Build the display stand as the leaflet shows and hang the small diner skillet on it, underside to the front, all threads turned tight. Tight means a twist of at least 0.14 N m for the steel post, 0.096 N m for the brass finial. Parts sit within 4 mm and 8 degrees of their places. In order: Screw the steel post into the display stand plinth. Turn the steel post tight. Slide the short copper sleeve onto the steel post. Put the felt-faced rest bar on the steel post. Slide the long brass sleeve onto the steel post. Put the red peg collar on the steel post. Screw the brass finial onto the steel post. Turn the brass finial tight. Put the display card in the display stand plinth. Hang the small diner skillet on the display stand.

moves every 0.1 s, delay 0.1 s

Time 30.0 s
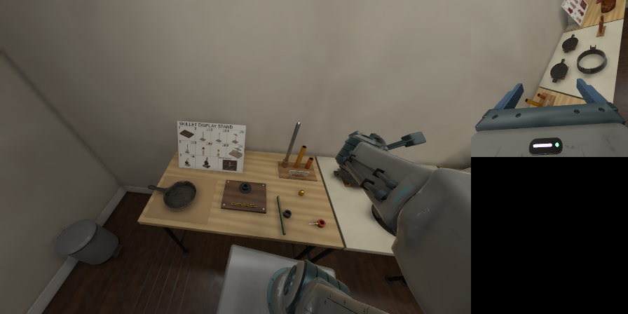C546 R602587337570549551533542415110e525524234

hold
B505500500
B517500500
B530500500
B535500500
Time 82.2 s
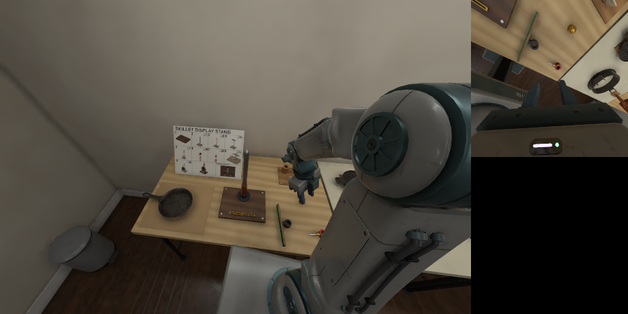C546 R565643328527594479587486548040e539524281

R487555516503523507500
R484556516503521506500e494527556
R483556517503520506500e492531555
R482555517502519506500e489534553
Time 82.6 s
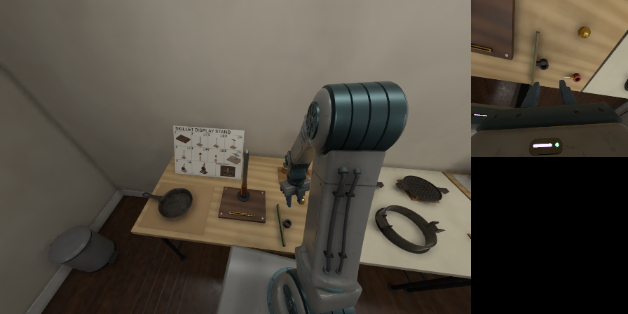C546 R559665335511596476598494518040e537535305

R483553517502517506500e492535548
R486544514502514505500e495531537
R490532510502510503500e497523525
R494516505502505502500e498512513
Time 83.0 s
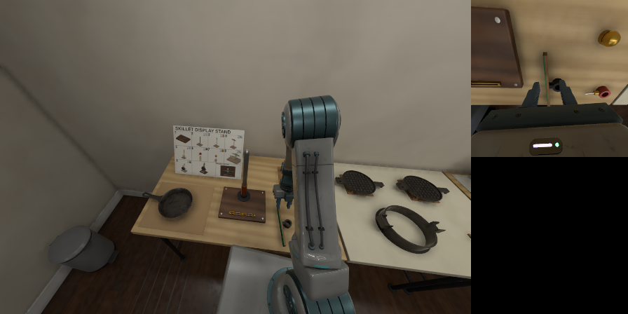C546 R554683340500597476600500497040e534548321

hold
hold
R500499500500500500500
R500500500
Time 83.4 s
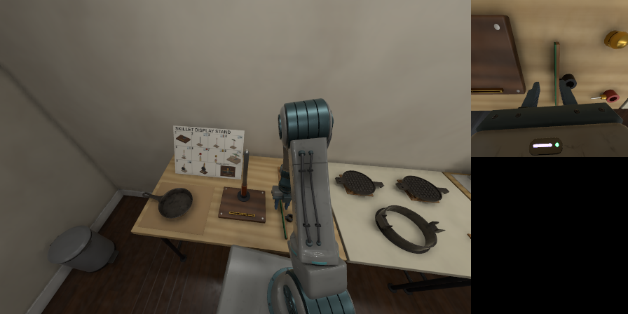C546 R553685341499597477600501496040e534549322

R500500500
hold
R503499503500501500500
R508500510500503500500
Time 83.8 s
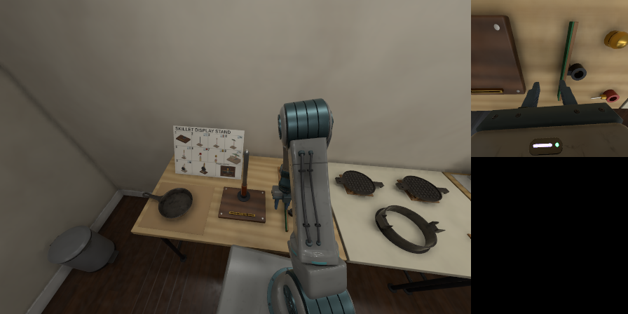C546 R553685341499597477600500496040e534549322

R516500519500506500500
R522500527500508500500
R523500528500508500500
R519500523500507500500
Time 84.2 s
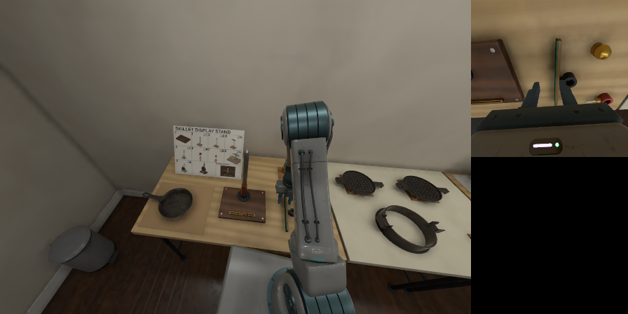C546 R560685349497597477599500487040e536552325

R512500514
R505500506500502500500
hold
hold
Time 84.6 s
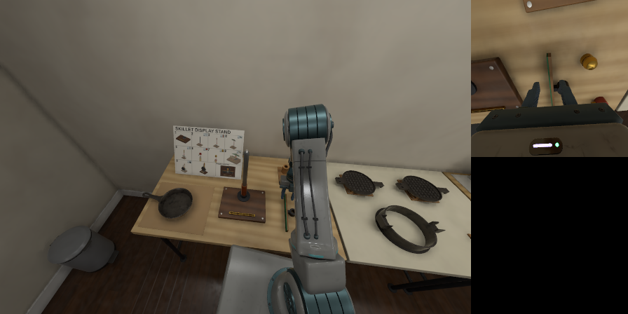C546 R564685354495597477598501482040e539555328

hold
R501512499500500500488
R501524498
R502531497
R501527497
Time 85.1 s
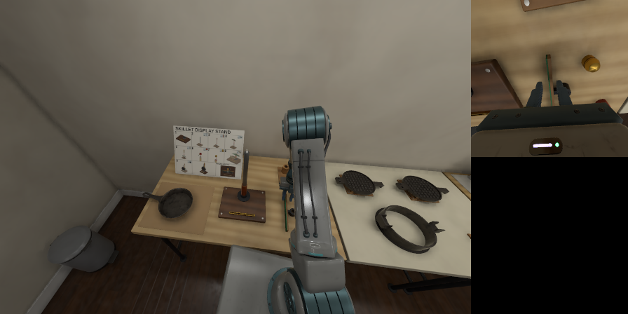C546 R564691354495597477598500482028e540560332

R500517497
R500507499
hold
R500500500500500500472
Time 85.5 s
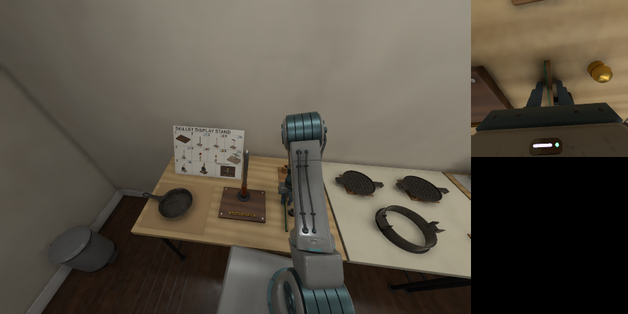C546 R564697353495597477598500482028e541563334

hold
hold
hold
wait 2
R500487499500499500500
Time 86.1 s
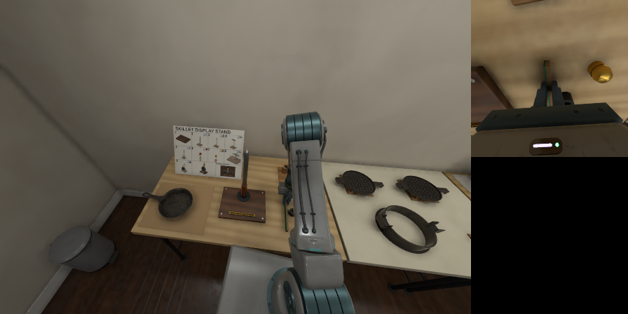C546 R564697353495597477598500482009e541563334

R498473498500498500500
R493458495501493501500e493468475
R486451492500488502500e492462468
R482446490500483503500
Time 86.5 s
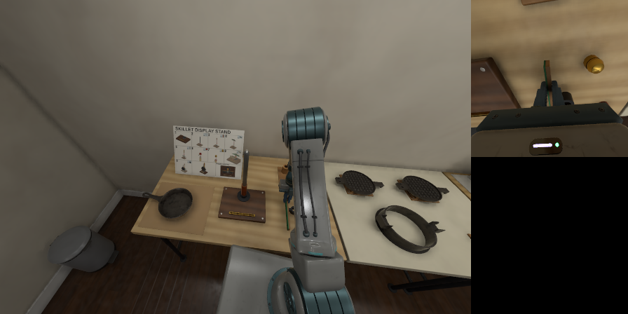C546 R563688352496597478599501486009e539556328

R479445488500481503500
R479446488500481503500
R479446488500481503500
R478446488500480504500
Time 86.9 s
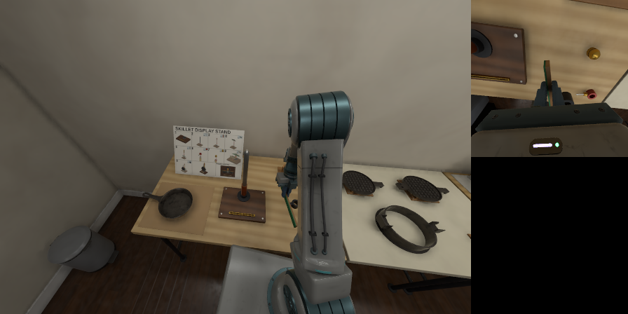C546 R554663347498598478599505514009e535537307

R477446489500480504500
R476446490499480503500
R475447492500479502500
R473448493500478502500
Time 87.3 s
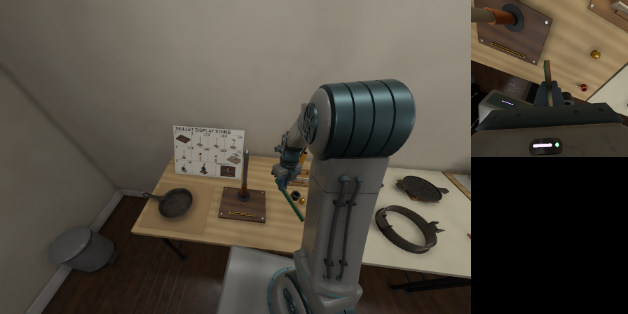C546 R546644343499598478592509538009e535529292

R471449494500478501500
R468450497500477500500
R465453500501476500500
R462457505501475499500
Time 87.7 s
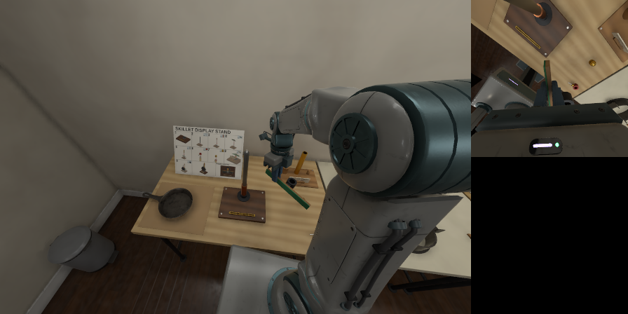C546 R535623341505598480575510565009e536523276

R458462509502475498500
R454469515502475498500
R452474519502475497500
R451481524502476497500
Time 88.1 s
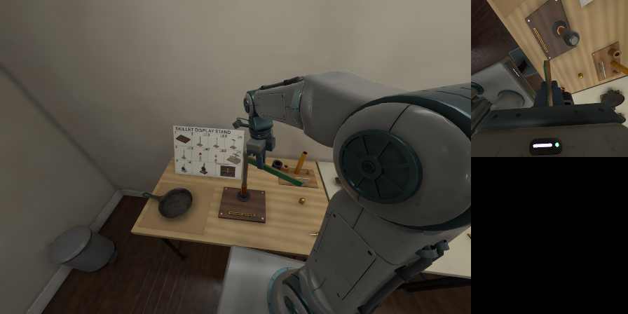C546 R518607344514598486548506587009e534523273

R452486525503477496500
R460492522503482497500
R470495516503487498500
R485498509502493499500
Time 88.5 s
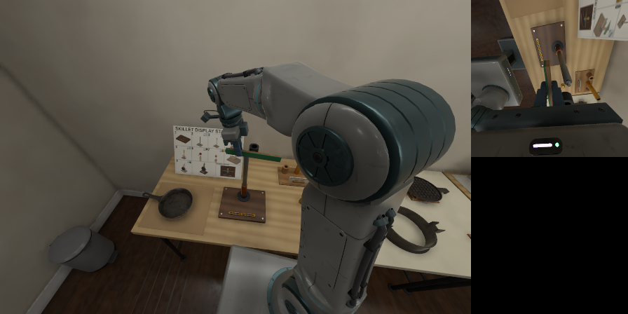C546 R498601354522597495517501599009e525526282

R495499503
hold
R501499500500500500500
hold
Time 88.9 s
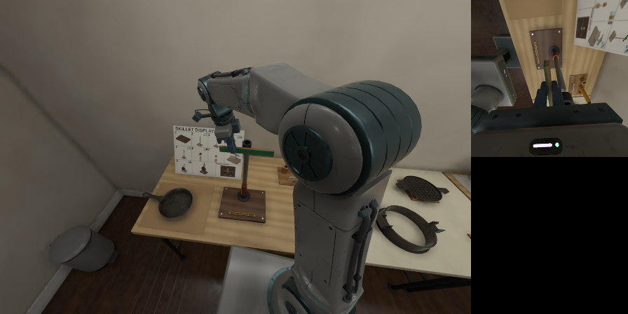C546 R495601355523597498512500599009e524526282

R501503500
R501509500
R501513500500500499500
R501513500
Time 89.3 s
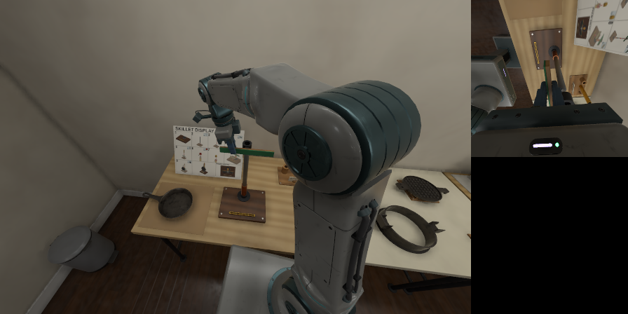C546 R496603356523597498512500599009e523527283

R500511500
R500510500
R500508500
R500504500
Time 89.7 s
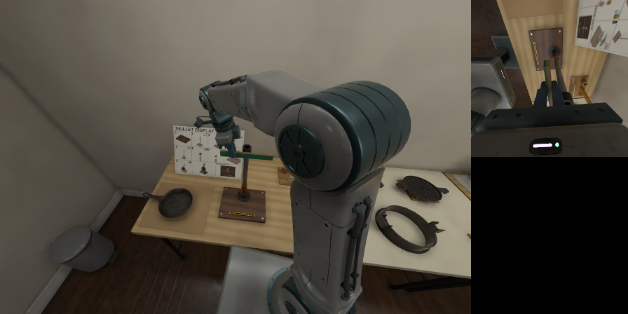C546 R496608356523597497512500599009e523527284

hold
hold
R500510500
R500522500
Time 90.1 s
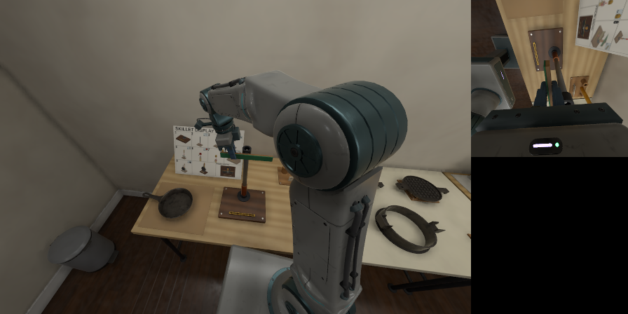C546 R496609356523597498512500599009e523527284

R500536500
R500545500
R500551500
R500553500
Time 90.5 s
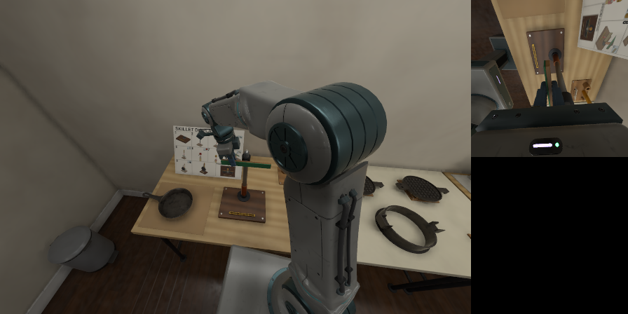C546 R496622356523597497512500599009e520529288

R500552500
R500552500
R500552500
R500550500
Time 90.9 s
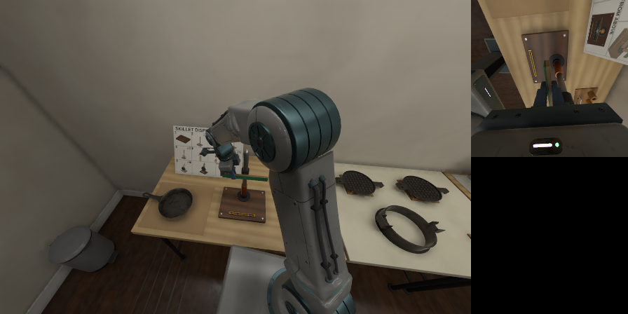C546 R496643356523597497512500599009e515534296

R500541500
R500530500
R500520500
R500514500
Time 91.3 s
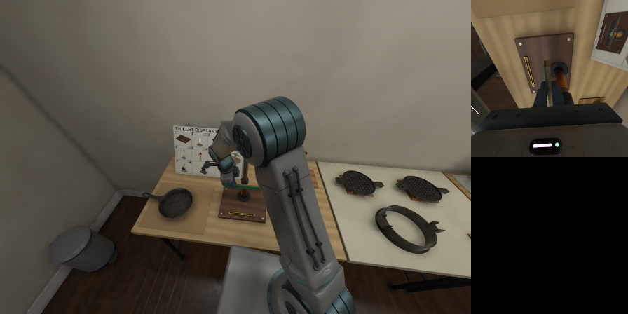C546 R495662356523597497512500599009e509541304

R500507500
hold
hold
R500501500499500500517
